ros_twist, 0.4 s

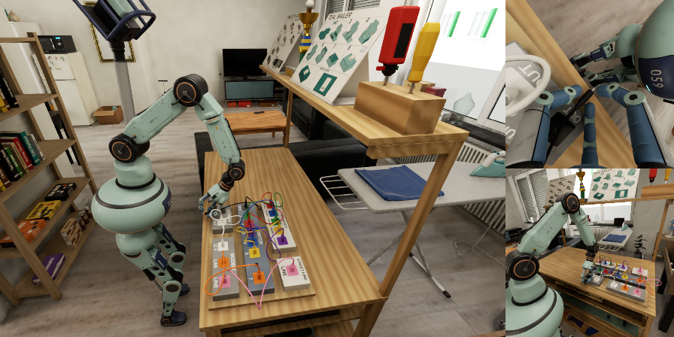R 286 -126 877, -55 2 -84, -39 88 28, 27, tips 0 -22 147, 18 11 147, -18 11 147. Base. Camera 358 -978 1580, 13 86 -50, 99 -15 0

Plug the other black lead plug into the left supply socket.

twist: {linear: {x: -0.003, y: 0.000, z: -0.008}, angular: {x: -0.02, y: -0.10, z: 0.00}}
gripper: {position: 0.000}
thumb: {thumb_x: 0.000, thumb_y: 0.024, thumb_z: -0.011}
index: {index_x: -0.028, index_y: -0.016, index_z: -0.015}
middle: {middle_x: 0.033, middle_y: -0.018, middle_z: -0.015}
cmd_vel: {linear: {x: 0.000, y: 0.000}, angular: {z: 0.000}}
